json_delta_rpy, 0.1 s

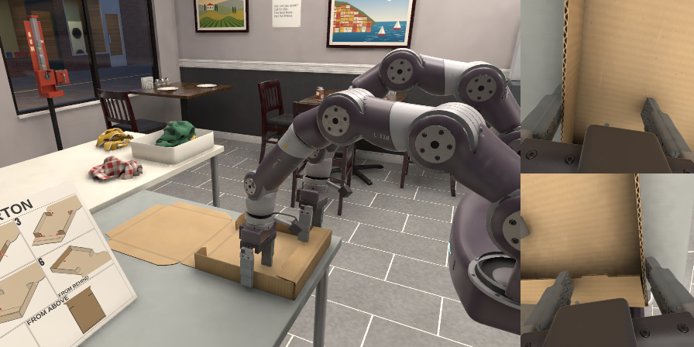R 484 -80 831, 0 21 -98, 2 -98 -21, 92. L 548 101 799, 1 8 -100, 2 -100 -8, 93. Base. Camera 172 768 1344, 45 -82 -36, -88 -48 -1

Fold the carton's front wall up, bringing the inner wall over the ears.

{"right": {"position": {"x": -0.4, "y": 0.0, "z": -2.9}, "rotation": {"roll": -1.3, "pitch": -0.2, "yaw": 0.1}}, "left": {"grip": 1.00}}
